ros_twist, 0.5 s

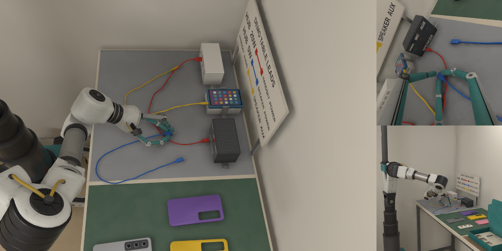R 585 -132 14, 75 1 -66, -66 -1 -75, 16, tips 0 -15 199, 14 3 199, -13 6 199. Base. Camera 499 -630 905, 15 50 -85, 99 -14 9

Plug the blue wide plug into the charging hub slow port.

twist: {linear: {x: -0.010, y: 0.001, z: 0.037}, angular: {x: 0.00, y: 0.00, z: 0.00}}
gripper: {position: 0.000}
thumb: {thumb_x: 0.000, thumb_y: 0.024, thumb_z: -0.004}
index: {index_x: -0.022, index_y: -0.012, index_z: -0.004}
middle: {middle_x: 0.024, middle_y: -0.014, middle_z: -0.005}
cmd_vel: {linear: {x: 0.000, y: 0.000}, angular: {z: 0.000}}
